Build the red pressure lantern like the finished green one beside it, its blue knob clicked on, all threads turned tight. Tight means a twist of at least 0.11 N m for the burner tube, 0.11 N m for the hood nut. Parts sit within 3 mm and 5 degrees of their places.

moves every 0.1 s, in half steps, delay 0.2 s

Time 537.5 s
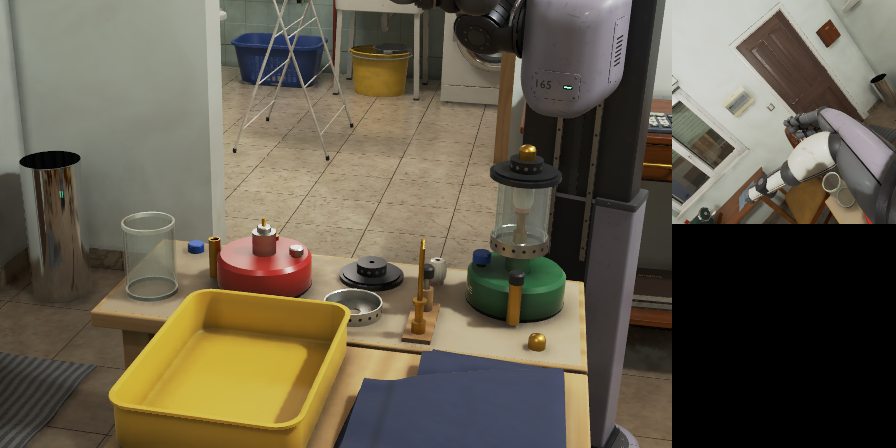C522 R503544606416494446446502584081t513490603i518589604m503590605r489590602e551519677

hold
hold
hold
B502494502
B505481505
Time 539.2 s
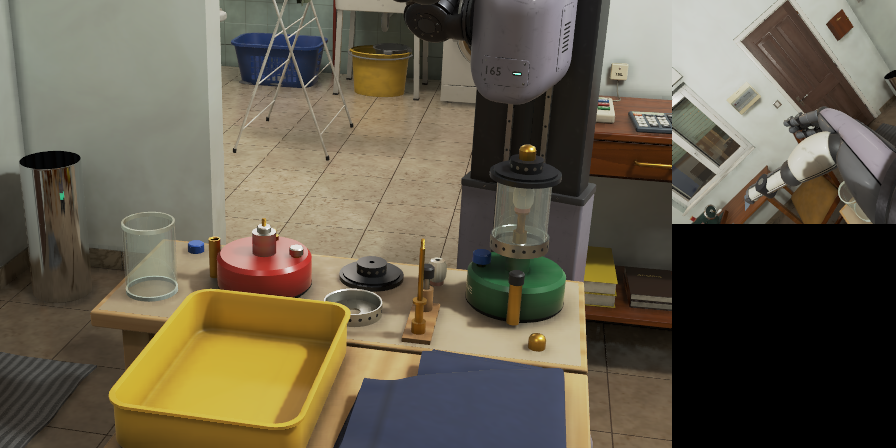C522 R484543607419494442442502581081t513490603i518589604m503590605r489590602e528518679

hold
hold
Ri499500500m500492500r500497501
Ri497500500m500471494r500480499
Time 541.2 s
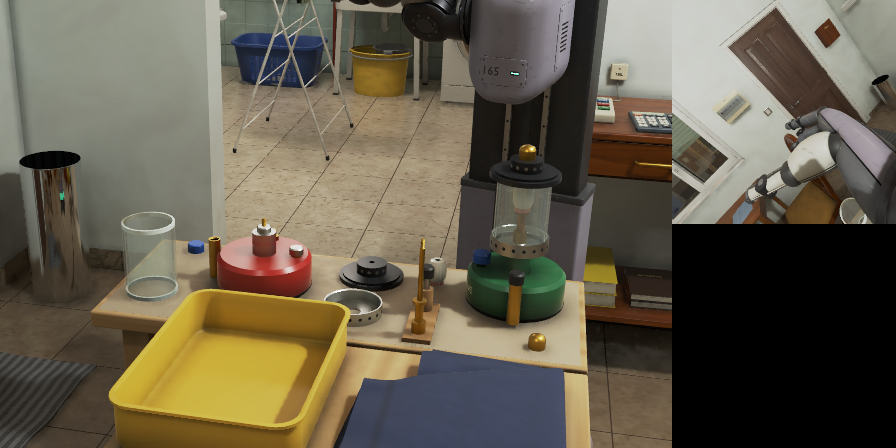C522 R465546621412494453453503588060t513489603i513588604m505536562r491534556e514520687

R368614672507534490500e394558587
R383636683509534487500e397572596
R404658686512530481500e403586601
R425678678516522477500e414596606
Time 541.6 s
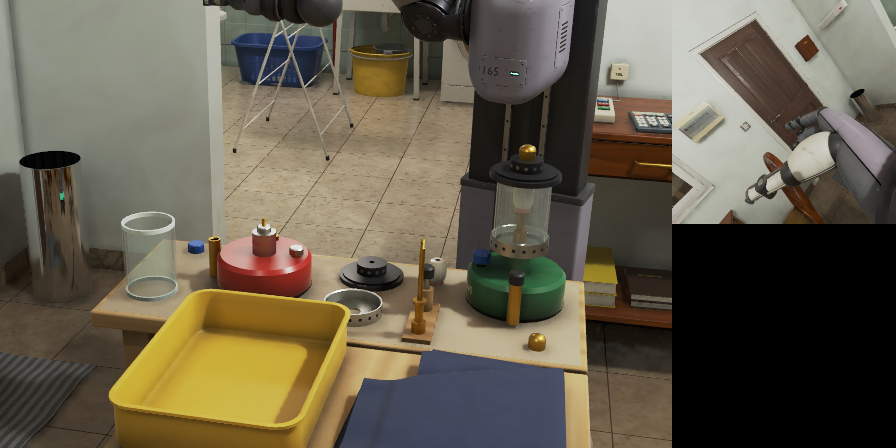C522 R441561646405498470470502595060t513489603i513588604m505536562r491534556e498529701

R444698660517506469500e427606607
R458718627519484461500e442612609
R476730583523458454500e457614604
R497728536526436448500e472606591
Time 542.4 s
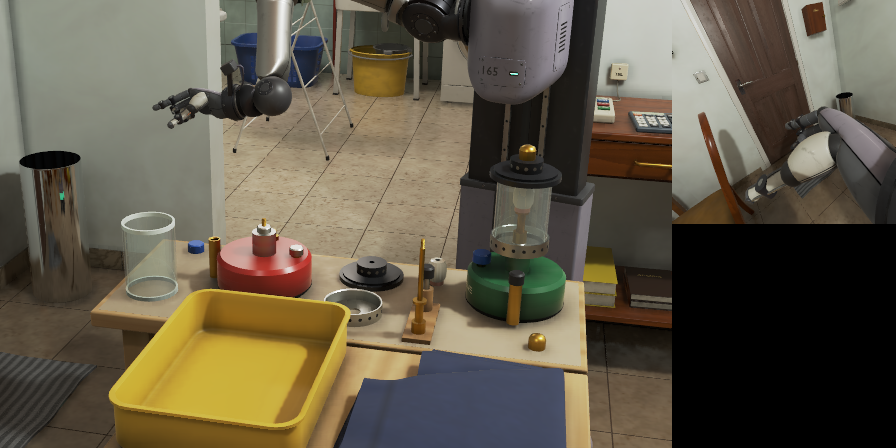C522 R427627680422542454447494585060t513489603i513588604m505536562r491534556e481560731

R564598471517440472500e503536530
R554572479513454480500e502524518
R539546487509470487500e502516513
R522524493
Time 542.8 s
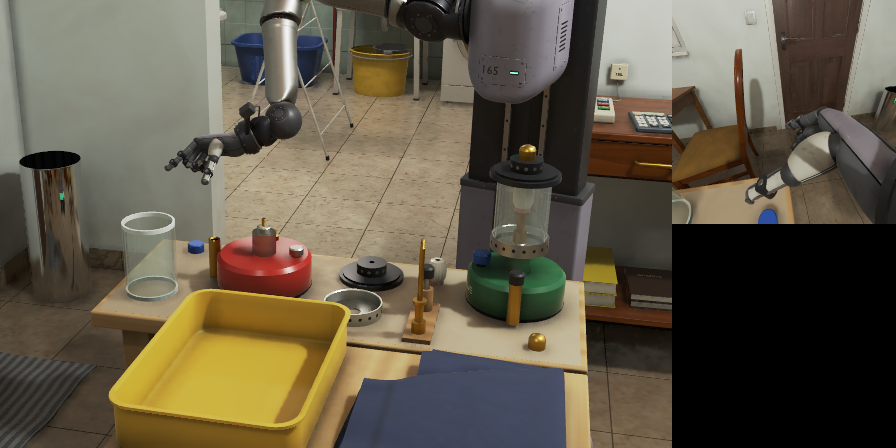C522 R438648675453560436419498558060t513489603i513588604m505536562r491534556e481568736

R510508495503492497500
R504502498
hold
hold
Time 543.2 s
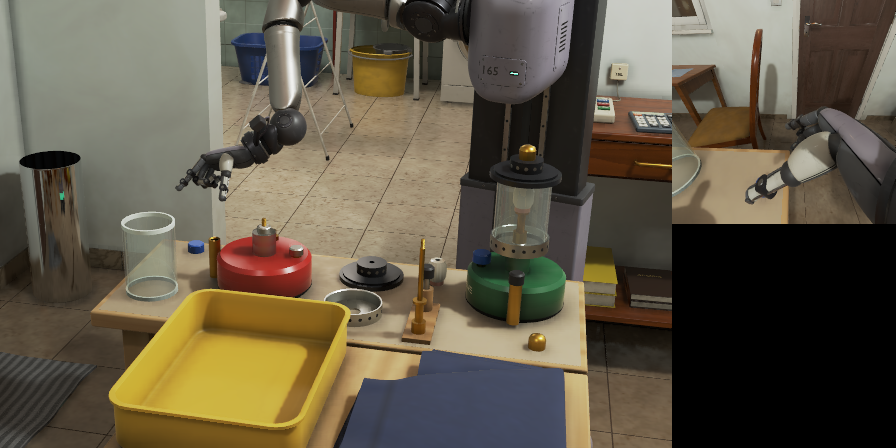C522 R442653674462564433413500550060t513489603i513588604m505536562r491534556e481569737

hold
hold
R501496499
R504496498
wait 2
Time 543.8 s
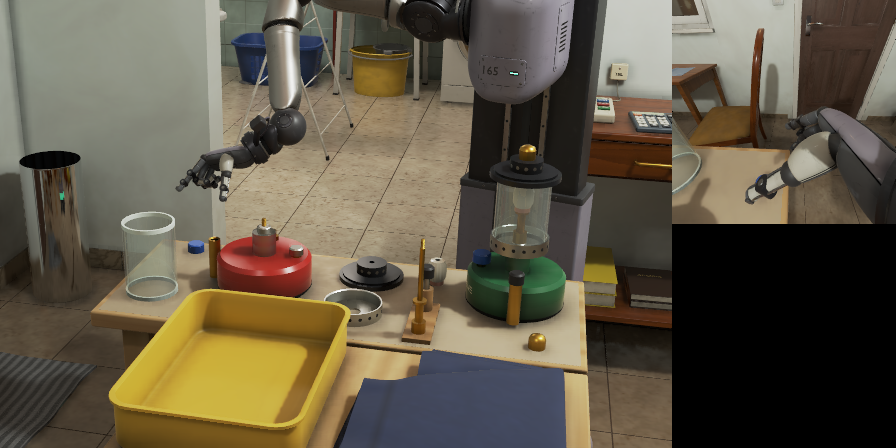C522 R442653674462564433413500549060t513489603i513588604m505536562r491534556e481568737

R501498499
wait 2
R501520499t500507501i500492501
R501542499t500512501i500488501
R501566501t500513501i500488500
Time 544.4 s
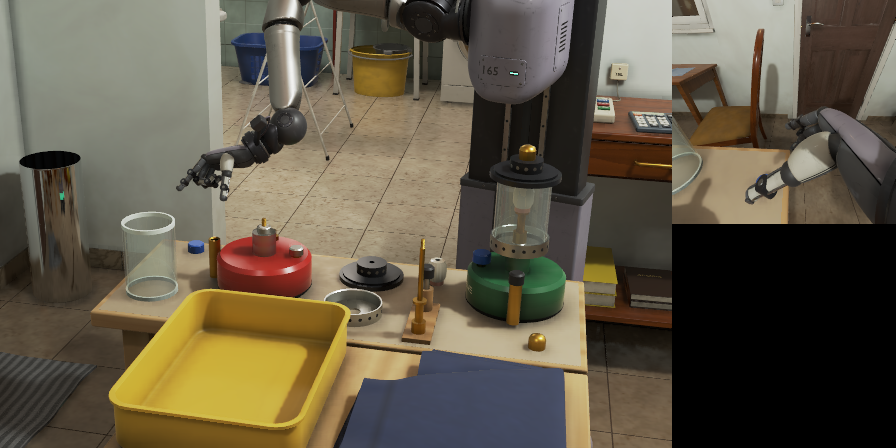C522 R442653673462564433413500549060t513490603i513587604m505536562r491534556e481569737

R500580503t500512500
R501578501t500511500i500493499
R503566500t500507500i500496500r500500499
R504542498500500500500t500503500i500497500
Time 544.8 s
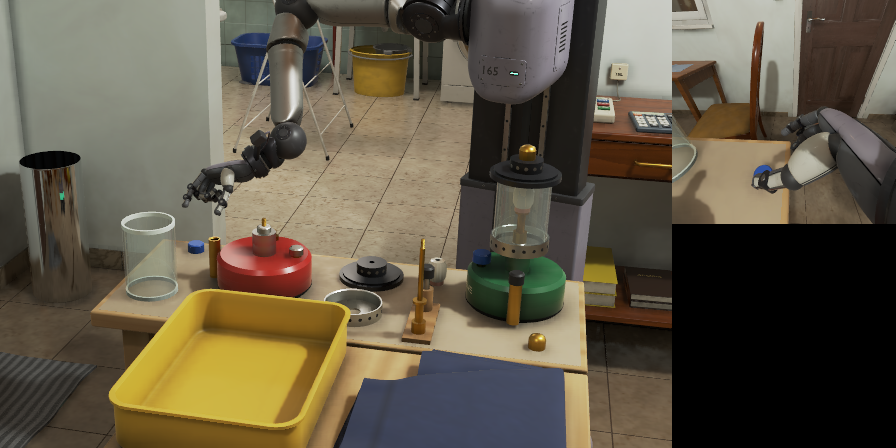C522 R442661673462564433413500549039t513503605i513573605m505536562r491534556e484584744

Rt500504500i500494500
Rt501513499i501486499m500500498r500500498
Rt500502500i500497500m500501500r500500501
Rt500497500i500504500m500500501
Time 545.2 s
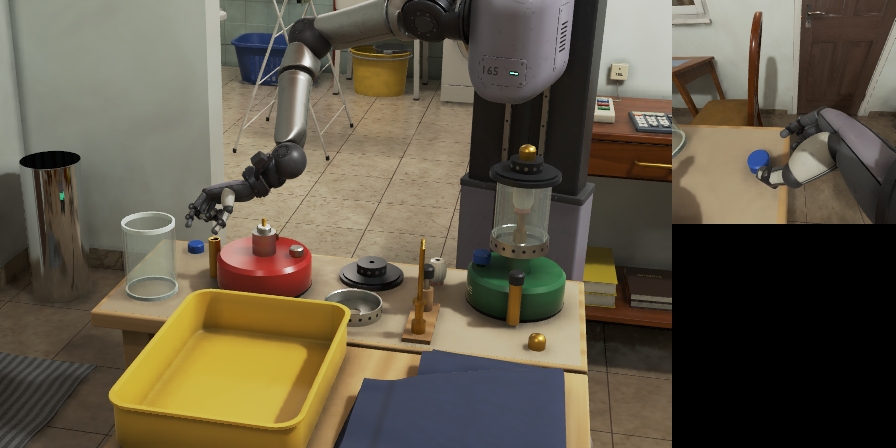C522 R442670674462564434413500550028t513511605i513567605m505536562r491534555e490597748

Rt499494500
hold
R500500497t500501500i500499500
R498506490t500501500i500499500
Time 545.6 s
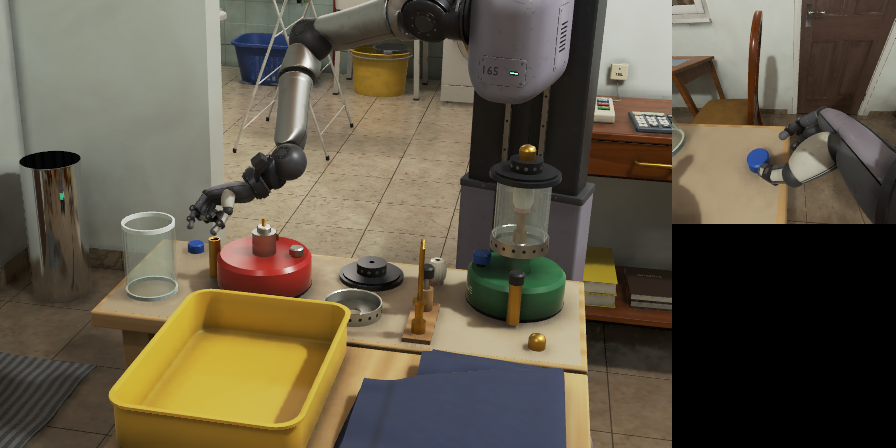C522 R442670674462564434413500550027t513512604i513567605m505536563r491534556e490597748

R494516483
R490524478e525558496
R489526476e531566496
R490526478e531562493
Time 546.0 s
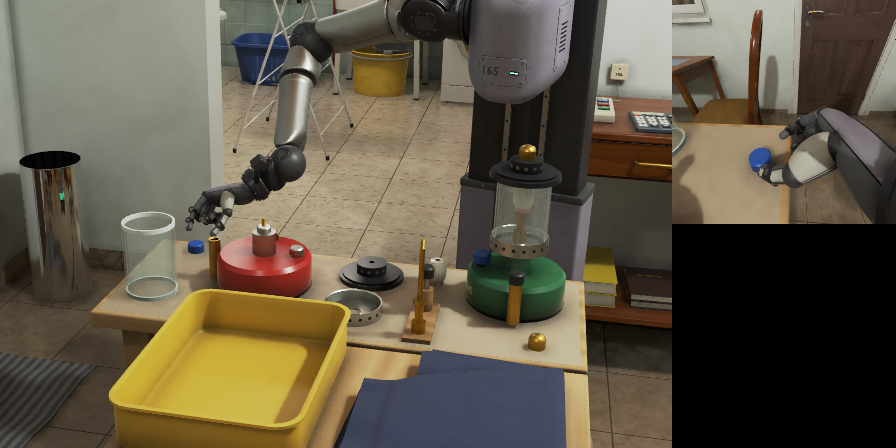C522 R441672672462564433413500550027t513512604i513566605m505536563r491534556e492602748

R492522482e525550490
R495516487e518534492
hold
hold
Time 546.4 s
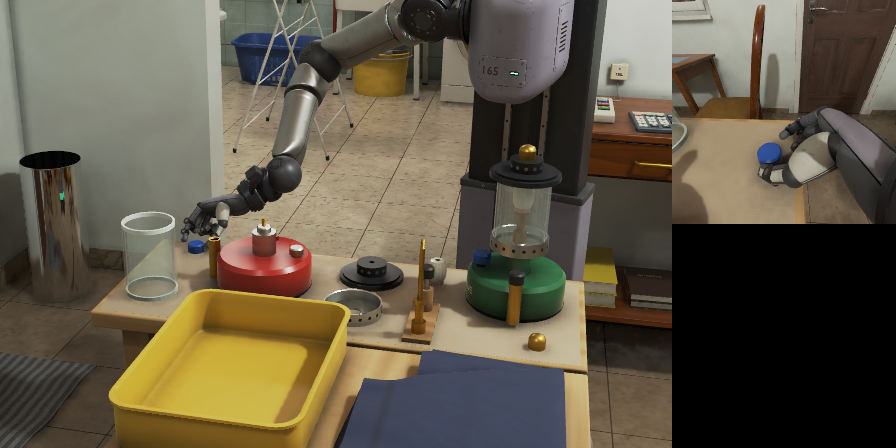C522 R439676669462564434413500550027t513512604i513566605m505536563r491534556e496611747

hold
R501498499
hold
Rt500504500i500496500
Rt500505500i500495500
hold
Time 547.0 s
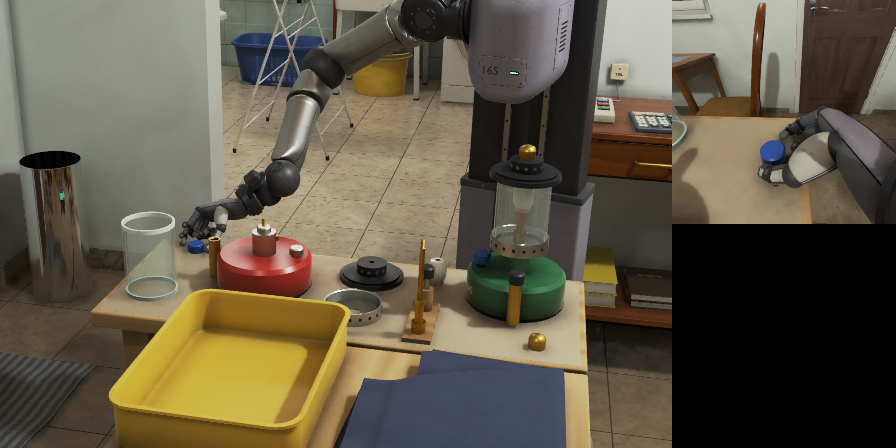C522 R439677668462564434413500550027t513512604i513566605m505536563r491534556e497612746

Rt500504500i500495500
Rt500504500i500496500
Ri500496500
Rt500504500i500496500
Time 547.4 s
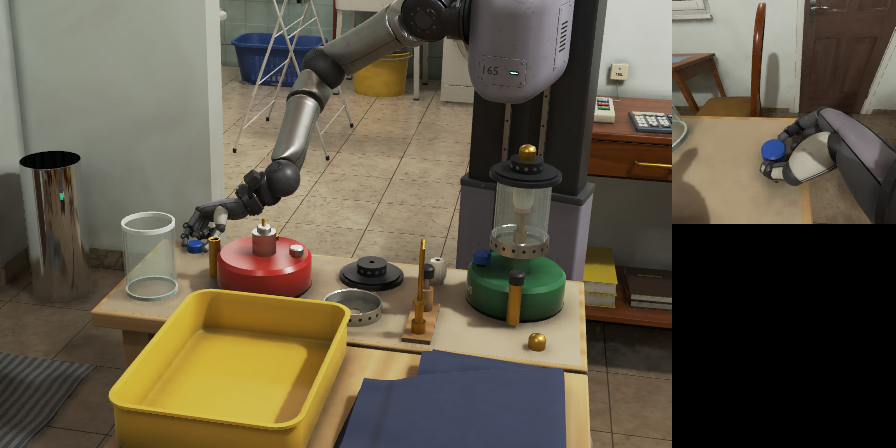C522 R439677668462564434413500550018t513518604i513560605m505536563r491534556e497612747

hold
Rt501511497i501489497m500500498r500500498
Rt501518495i502482494m500500497
Rt502520494i503480493r500500497
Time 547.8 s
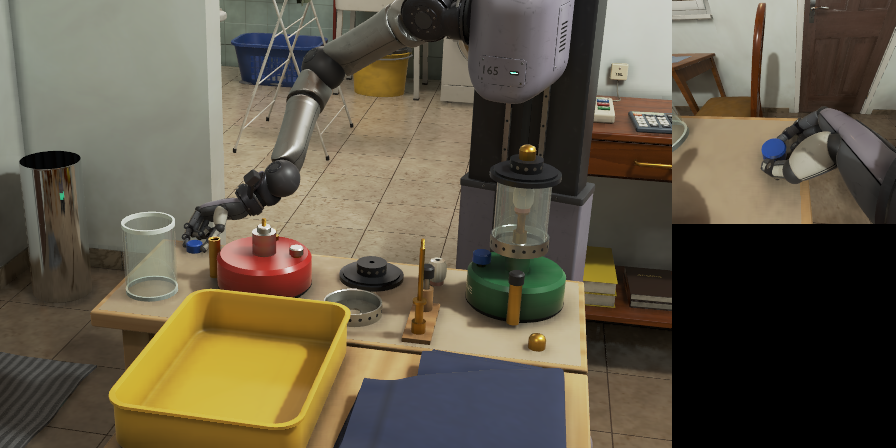C522 R439677668462564434413500550015t513519605i513559606m505536563r491534556e497612747

Rt502521493i503480493m500500497
Rm500500497r500500498
Rr500500498
Rm500500497r500500498
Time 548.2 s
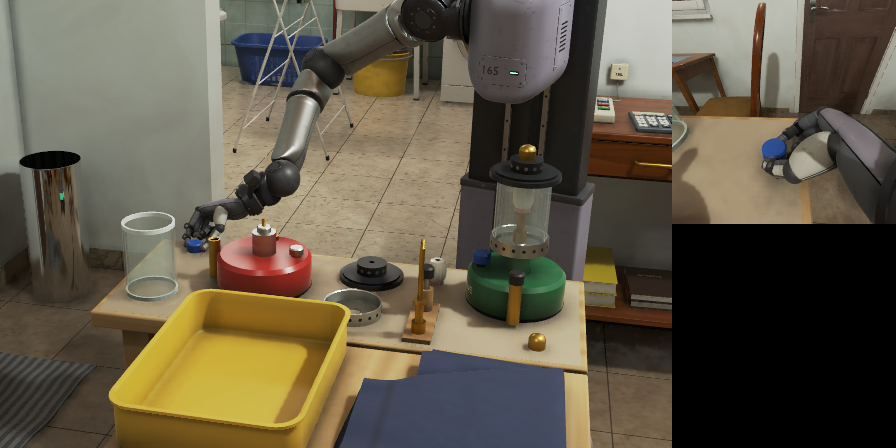C522 R439677668462564434413500550013t513521604i514557605m505536559r491534553e497612747

hold
Rt501520494m500500497r500500498
R503496500
R504478501
R507458507m500501498r500501498
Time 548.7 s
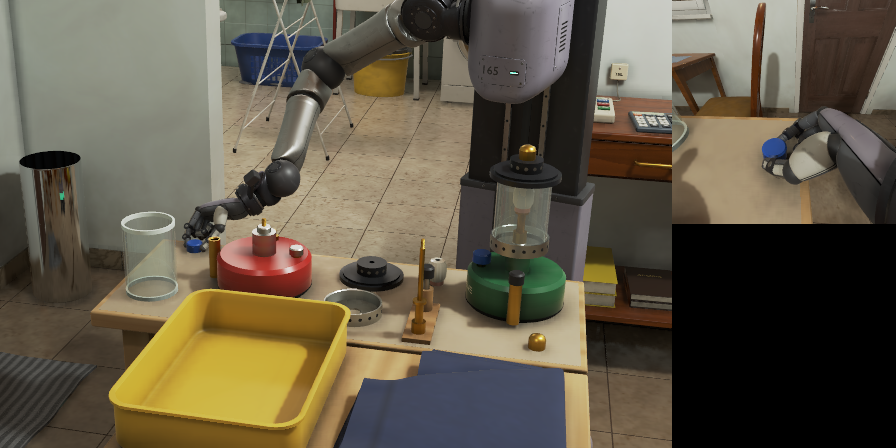C522 R439677668462564434413500550013t513521604i513557605m505536555r491534550e497612747

R527442524500498500500
R552436541500496500500
R566444549500494500500
R573456545500494500500r500501499e475400518
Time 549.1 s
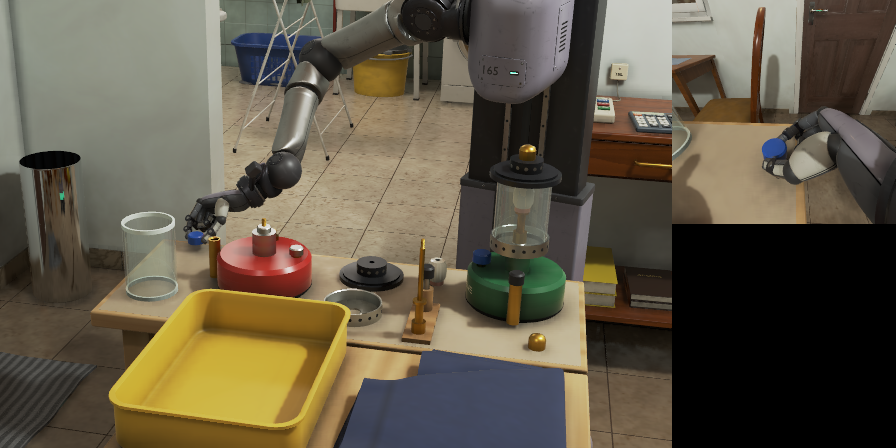C522 R441670671462564433413500550014t513521604i513557605m505537553r491535548e493602751

R573466539500492500500e504440534
R572466530500492500500e531476552
R581450514500490500500
R586432486500490500500
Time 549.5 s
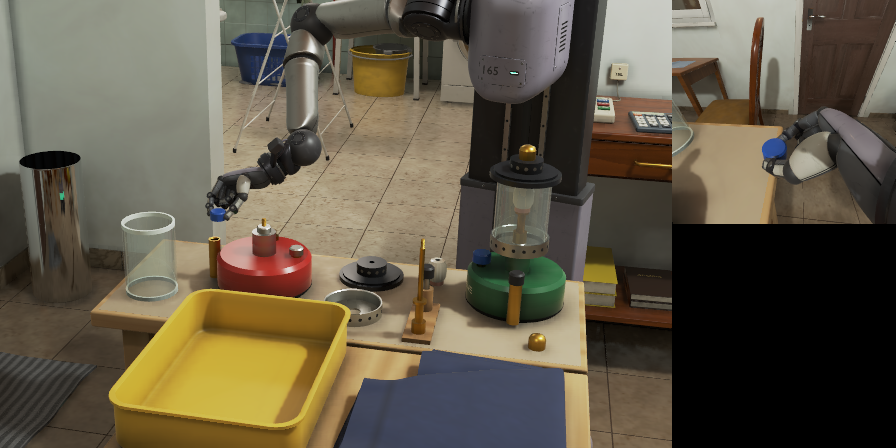C522 R452663678465564432411500546014t513521604i513557605m505537553r491536547e492590756

R574426443500488500500
R559432408500488500500
R546448390500490500500
R537462393501492501500e401408324
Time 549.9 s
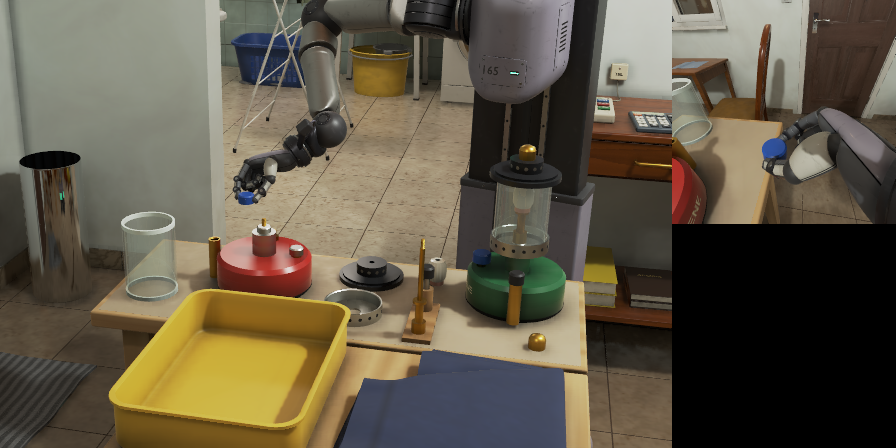C522 R465653675469564430409501541014t512521604i513557605m505537553r491536547e493588757

R535480396503492503500e416400292
R540504399502492504500
R544526410
R538544434500494500500
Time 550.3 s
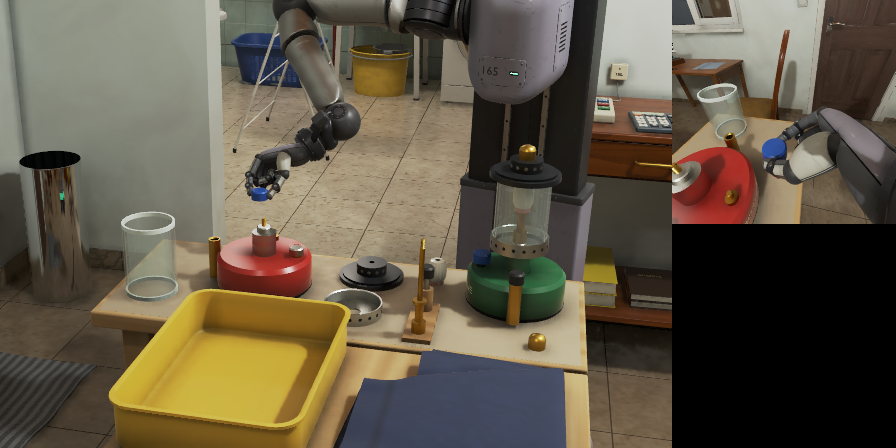C522 R470648660472564429407500537014t512521604i513557605m505537553r491536547e481577736

R525542461
R513528482t503521493
hold
hold
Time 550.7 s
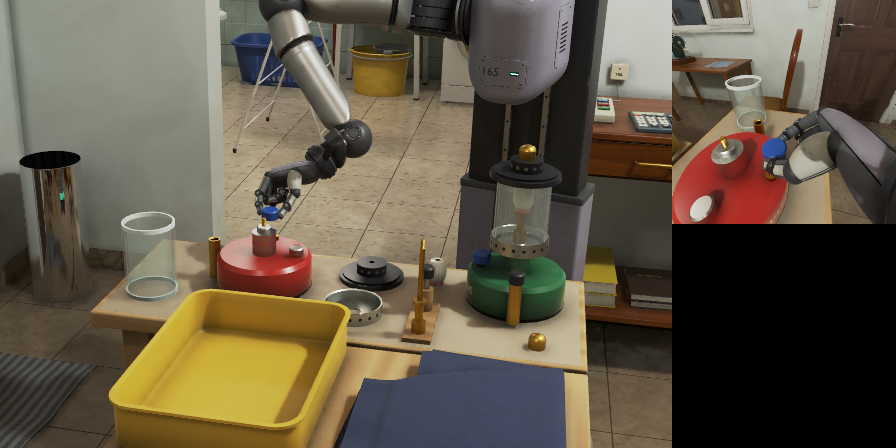C522 R476654648474564428406499534014t513521604i513557605m505537553r491536547e478574709

hold
hold
R503500500
R504504498
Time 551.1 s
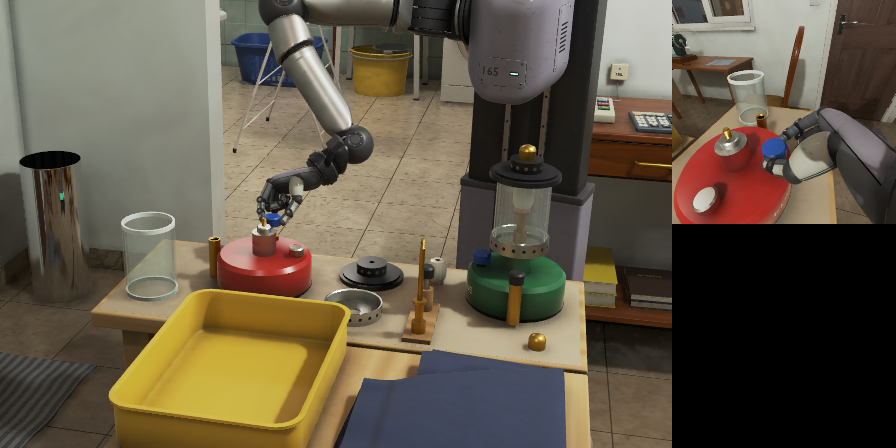C522 R476655647474564428406500534013t513521604i513557605m505537553r491536547e478574708

R507508498
R506512497
R506514497
R503514497499500501500
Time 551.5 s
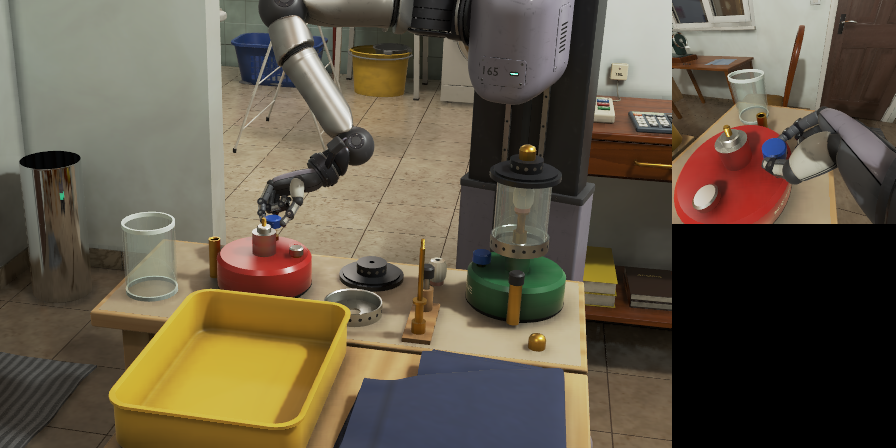C522 R477656647474565428406500534013t513521604i513557605m505537553r491536547e478575707

R503514500
R501514501
R501512501
hold
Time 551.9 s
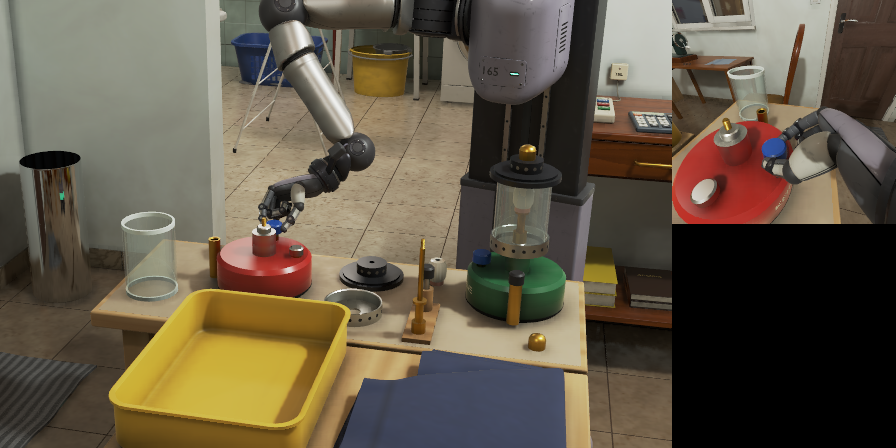C522 R477658647474564428406500534013t514521604i513557605m505537553r491536547e478576705

hold
hold
Rt501516496i502485496
R501498499500498500500t500505499i500495499
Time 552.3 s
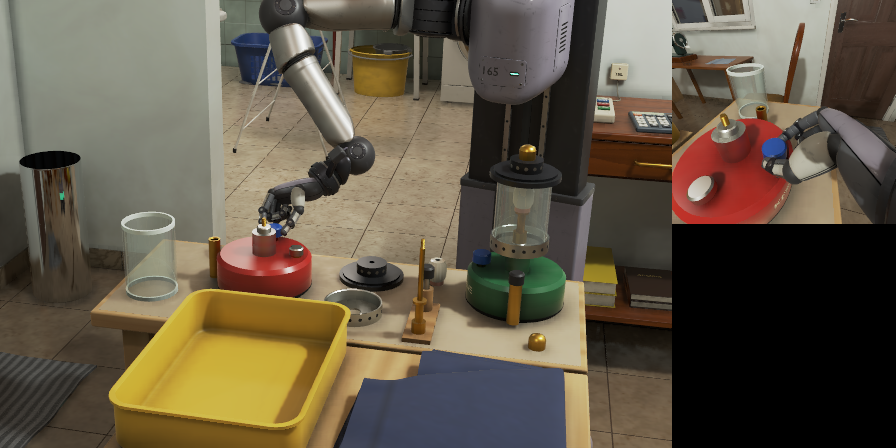C522 R477660647474564428406499534013t514521604i513557605m505537553r491536547e479577704

Rt500499500i500501500
Rt500498500i500502500
Rt500497500i500503500
Ri500503500
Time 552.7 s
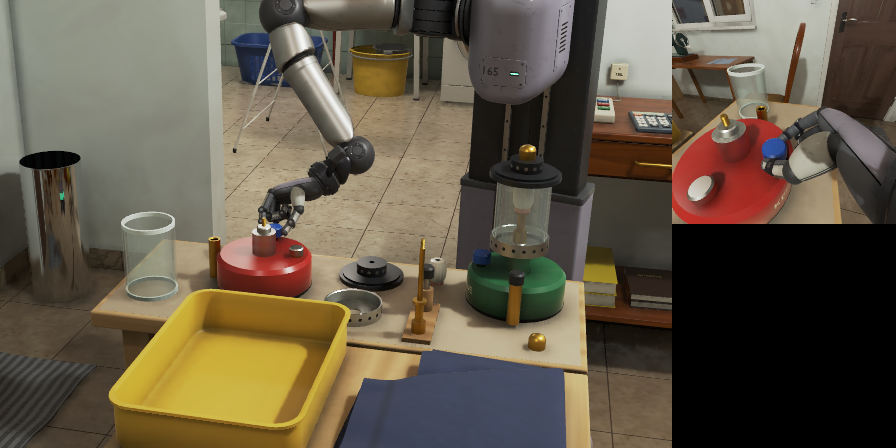C522 R477659647474564428406500533016t513519604i513558605m505537553r491536547e478577704

Rt500498500i500502500
Rt500498500m500499504r500499503
R503496500t500495500i500504500m500500505r500498505
R503482500503502500500i500505500m500500505r500498506
R503466500507502498500t499496500m500500505r500499505
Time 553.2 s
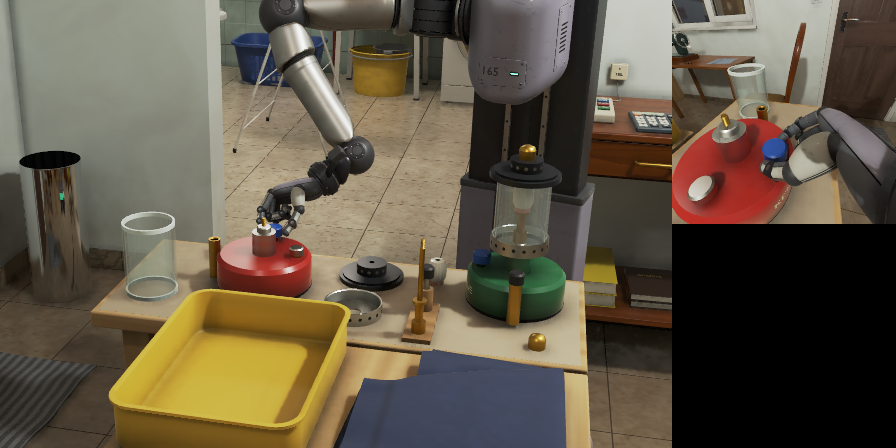C522 R477660647474564427406500533020t513516604i513562605m505537554r491535548e478577704

R506464497518502495500m500500505r500500504
R508472494529502489500r500500502
R511482491538500485500m500500502
R512488490545500484500
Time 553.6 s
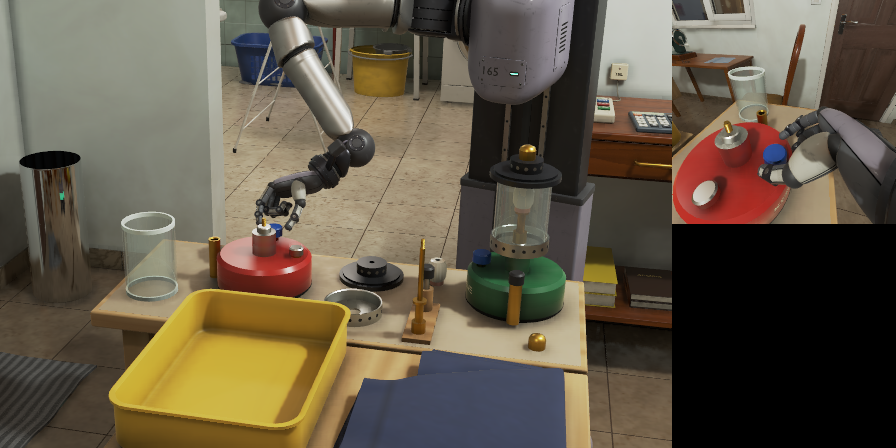C522 R477655647475568432406499534027t513512604i513566605m505537561r491534555e478573706

R514492488549500482500
R514492488549500482500
R514494488549500482500
R514494488549500482500e512476460
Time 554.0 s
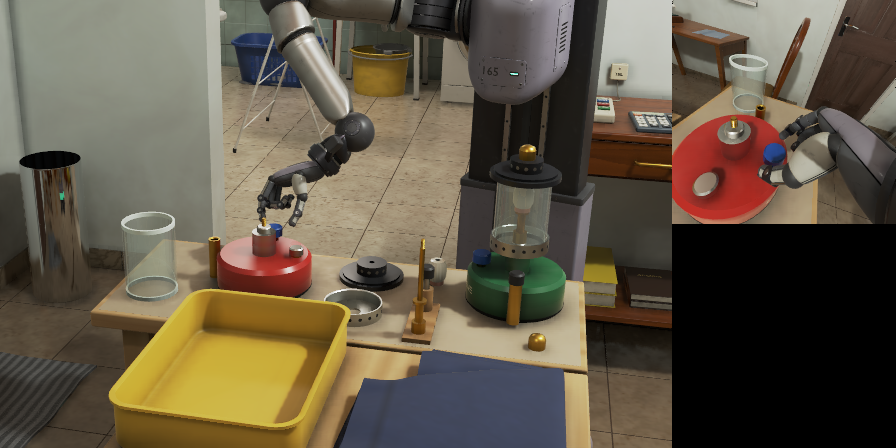C522 R479654646482585450406499534027t512512604i513566605m505537562r491534555e479567703

R514494488549500482500e514480458
R514494488549500482500
R512496490543500482500
R511498491536500487500
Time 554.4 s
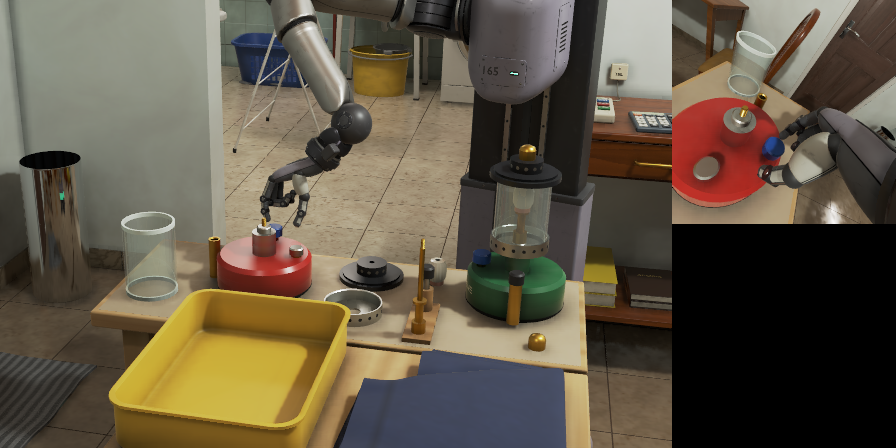C522 R481654645489595472406499534027t512512604i513566605m505537562r491534555e481564698

R508508494525500490500
R506516497
R503522500
R501522501
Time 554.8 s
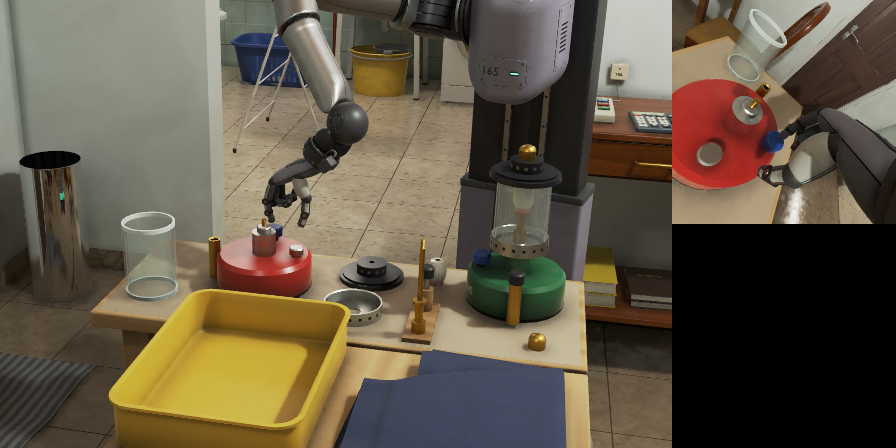C522 R482655644498600494406500534027t512512604i513566605m505537562r491534555e483562690

R501526501
R501530501
R501530501i499499501
hold
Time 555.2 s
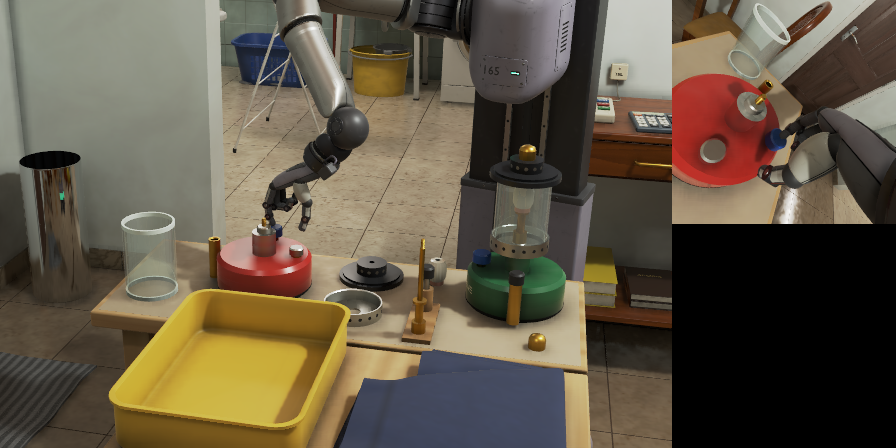C522 R483656644497600495406499534028t512512604i513567605m505537562r491534555e484563689

hold
hold
hold
Ri497500501
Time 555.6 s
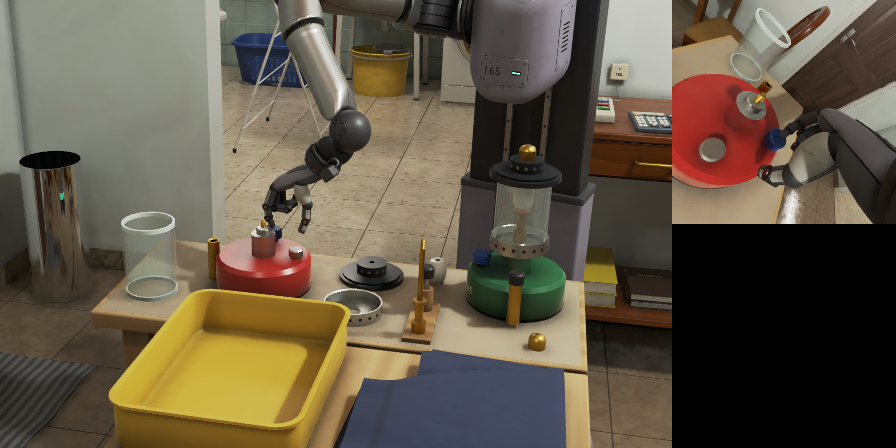C522 R482656642495600494406497533028t512512604i514567605m505537562r491534555e484563688

hold
hold
Ri496499501
hold
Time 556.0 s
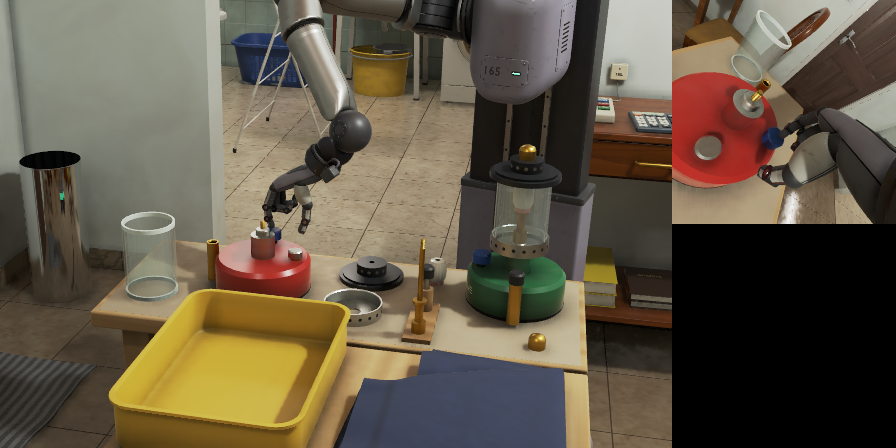C522 R483656643494600494406497533028t512512604i514567605m505537562r491534555e484563688

R500526508
R500510508i496498500
R503492503
R514474494494498492500
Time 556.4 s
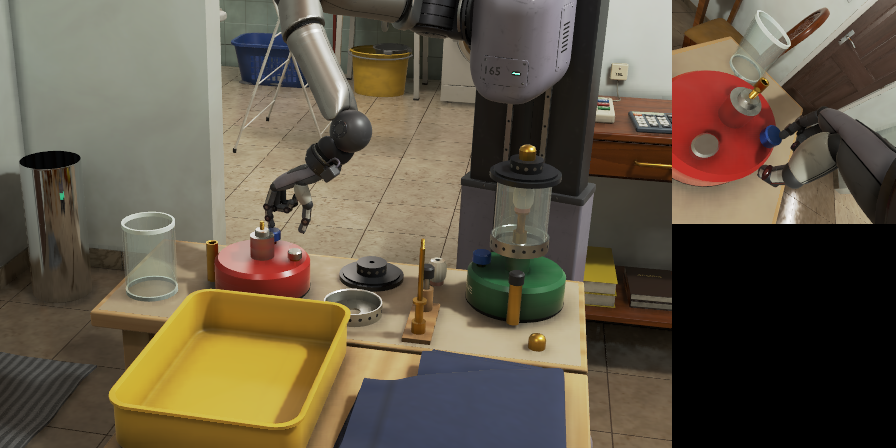C522 R483656643494600494406496533028t512512604i513567606m505537562r491534555e484563688

R532460480486492495500
R555462469473484497500i500499500
R573478464466476499500i501500499
R582494463460472499500e499506499
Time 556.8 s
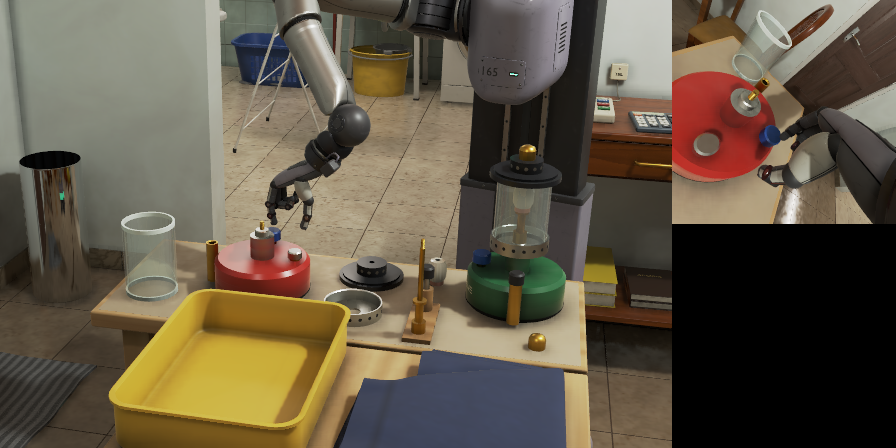C522 R484653642498600492405500531027t512512604i511566606m505537562r491534555e484561690

R586502462459470498500i501501500e501516490
R586506462457470499500
R589506462457470499500
R589506459457470499500
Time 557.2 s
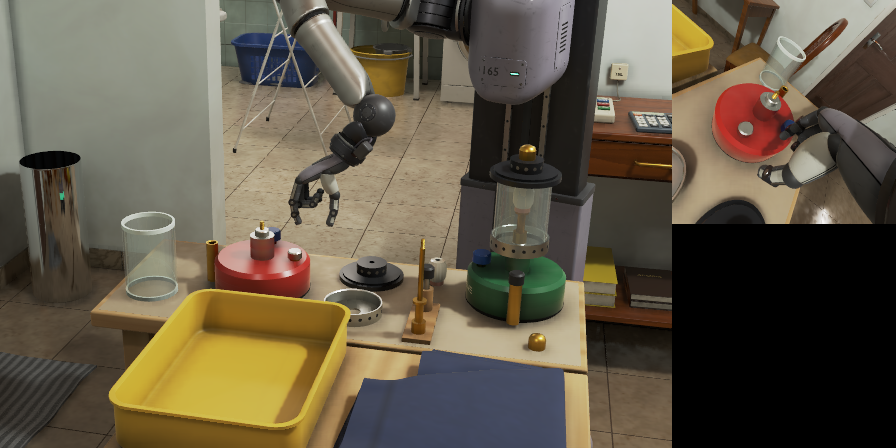C522 R497651634501595470401506515028t512512604i512567605m505537562r491534555e484562689

R589506459457470499500
R587508460456470498500
R587508460456470498500
R587508460457470499500
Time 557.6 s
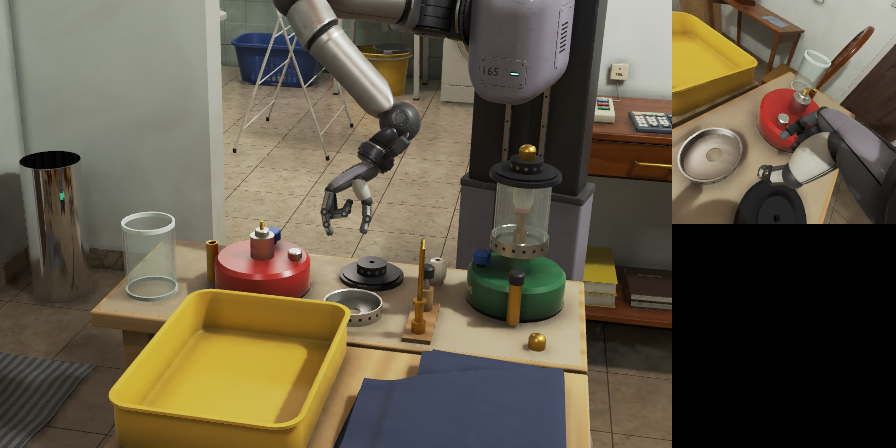C522 R511652627508586449400507497028t512512604i512567606m505537562r491534555e486566682

R587508460459470498500
R584508461460472499500
R577506462462474498500e528554463
R566506468467478500500
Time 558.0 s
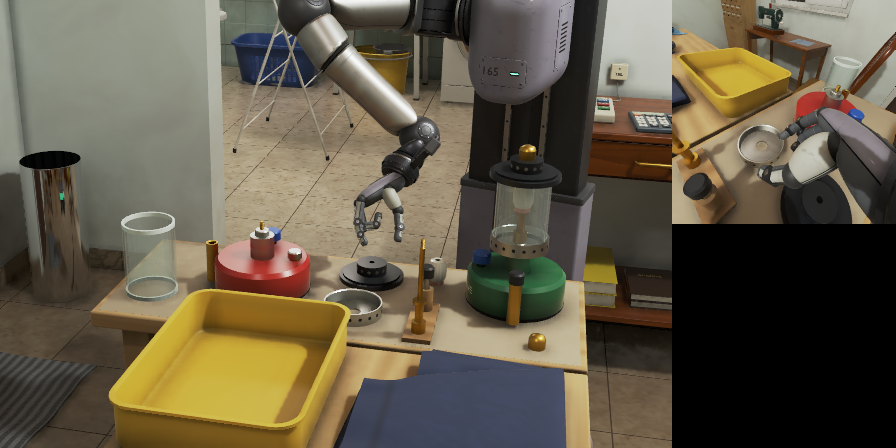C522 R525653620518572433402505479028t512512604i512567606m505537562r491534555e490574675

R551504476474482498500
R533502487484488499500
hold
R507500498
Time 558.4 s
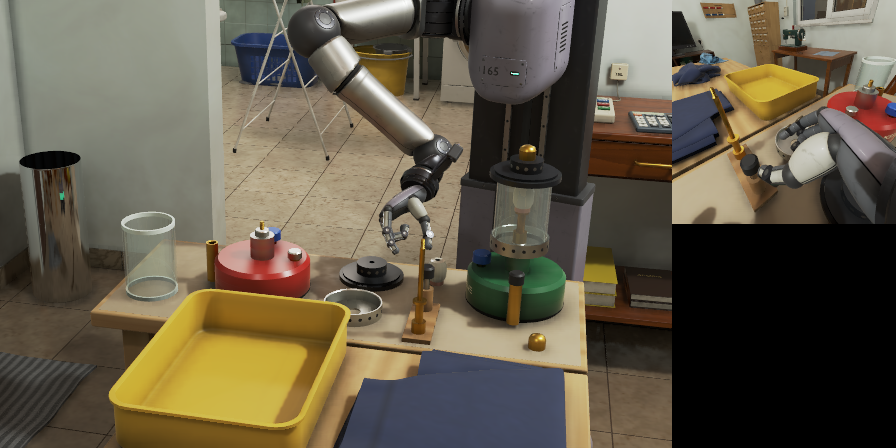C522 R536653615527559424406501467028t512512604i512567606m505537562r491534555e494580670

hold
hold
hold
hold
R505508491499500501500t500502500i500498500
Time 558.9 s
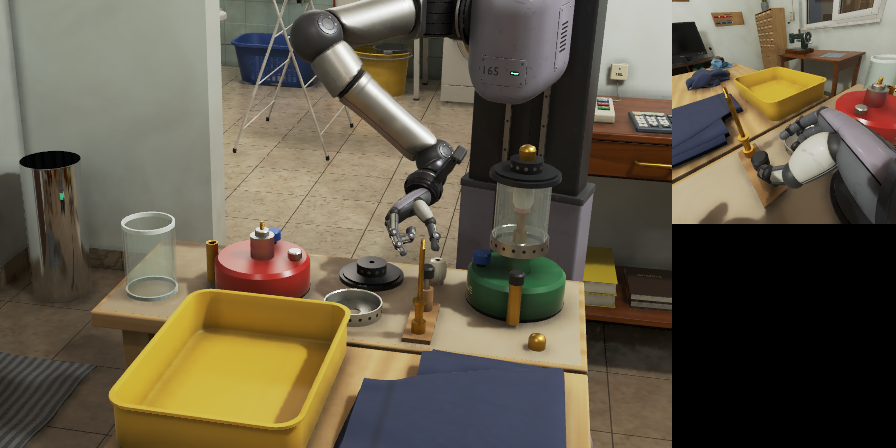C522 R537653614528558423406500465028t512512604i512567606m505537562r491534555e494581670

R508518483t501506500i501493499m500500499
R510526477t500501500i500498500m500500501
R510528474t500506499i501494499m500500499
R509526476t500501500i500500501m500500501
R509522478t500504500i500496500m500500499
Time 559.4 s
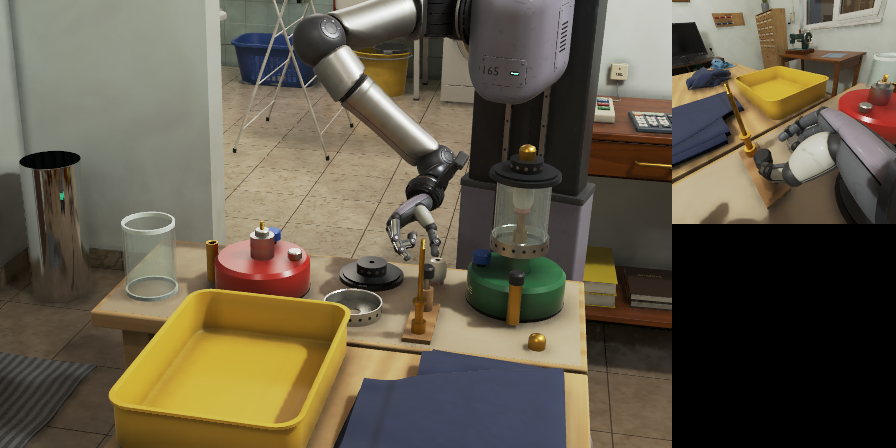C522 R538656612528557423406500465023t513515604i513563605m505537562r491534555e497583668

R508514485t500499500i500501500m500500501
Rt500499500
hold
hold
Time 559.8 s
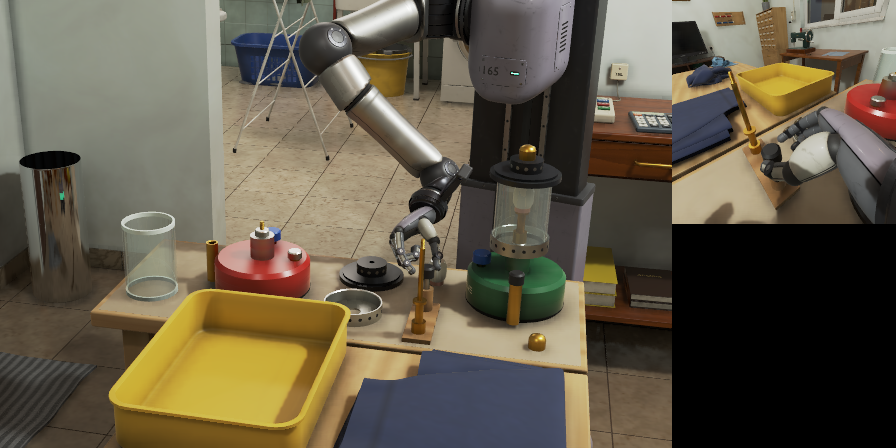C522 R539660608528557423406500466019t513517604i513561605m505537562r491534555e499586666

R501500501
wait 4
R501500501
hold
hold
Rt500504500i500496500
hold
Rt500504500i500496500
Rt500503500i500496500
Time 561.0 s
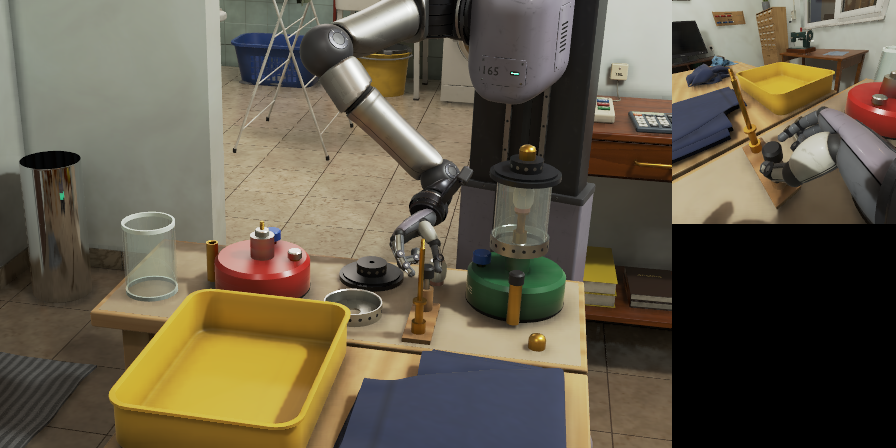C522 R539660609528557423406500465018t513518604i513560605m505537563r491534555e499586666

Rt500503500i500496500
Rt500503500i500496500
Rt500504500i500495500
Rt500501500i500498500
